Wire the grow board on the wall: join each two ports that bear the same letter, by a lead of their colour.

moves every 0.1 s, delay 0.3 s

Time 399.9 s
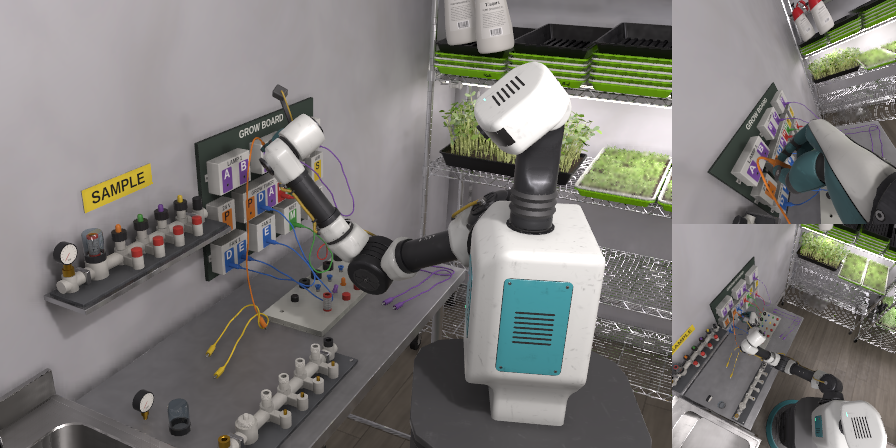C524 R464628642429549550557501582000t516536624i516557625m506545562r490543556l478542551e523671582

R503505500
R502501499500501500500
hold
hold
hold
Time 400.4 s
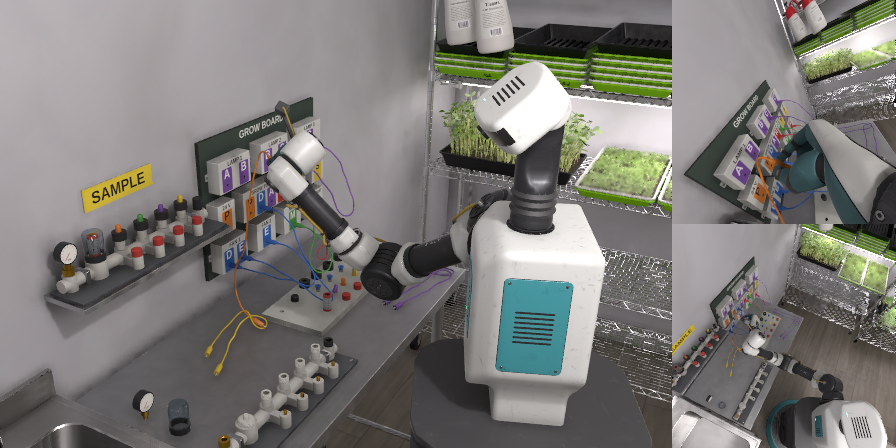C524 R466636644431550552560500580000t516536624i516557625m506545562r490543556l478542551e530676584

Rt503521491i504478490
hold
R501497498
hold
hold
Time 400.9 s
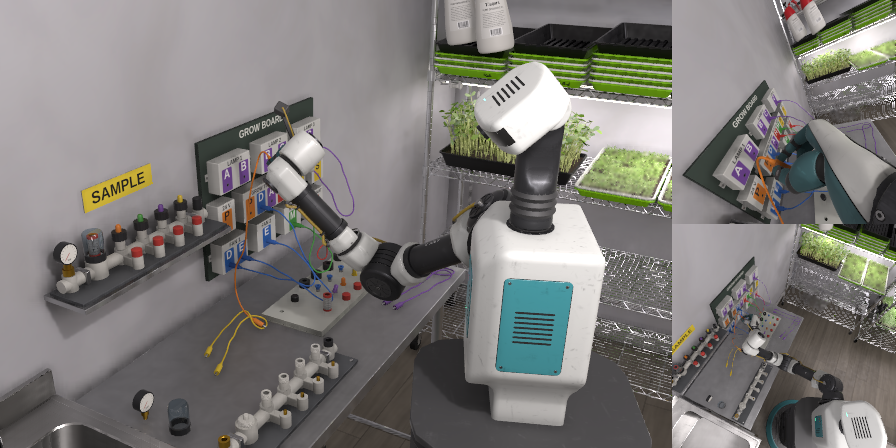C524 R466636644431550553561500579000t516536624i516557625m506545562r490543556l478542551e529676584

hold
R502502498t502520492
R505507497500501500500
R509515496500503500500
R513522494500505501500
R517530492500506501500
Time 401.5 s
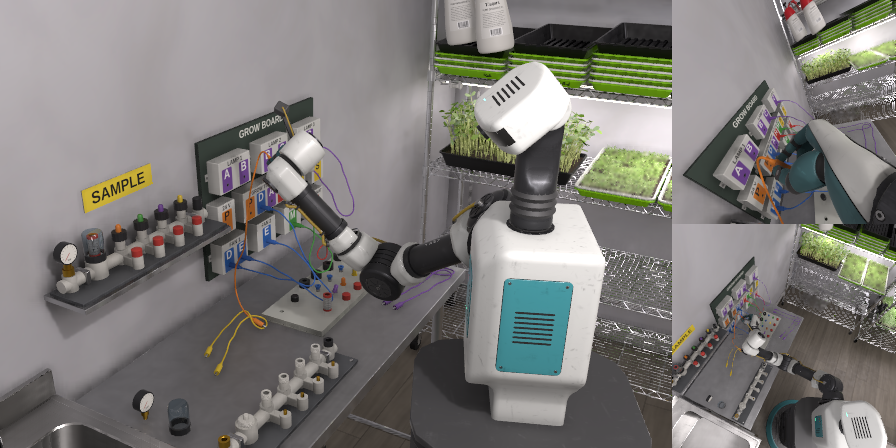C524 R466636644431550553561500579000t516536624i516557625m506545562r490543556l478542551e529676584

R521535491501506501500
R524538490501506500500
R526538490500506500500
R525538490499505500500
R525539489499504499500
